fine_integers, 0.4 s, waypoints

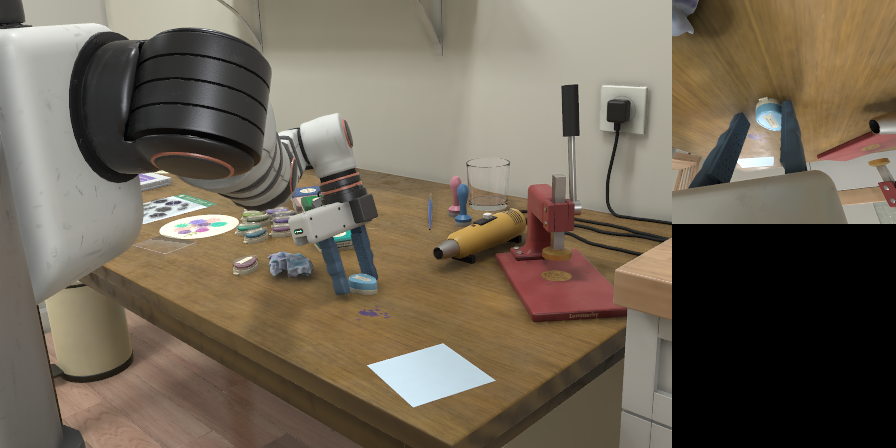R 541 -159 18, -14 -27 -95, 89 -46 0, 50. Camera -418 -426 409, 91 29 -30, 29 -96 -7
54138,-15914,1799,25232,15394,-3931,4959

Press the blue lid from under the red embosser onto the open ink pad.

54621,-15721,5979,25161,15486,-3868,4959
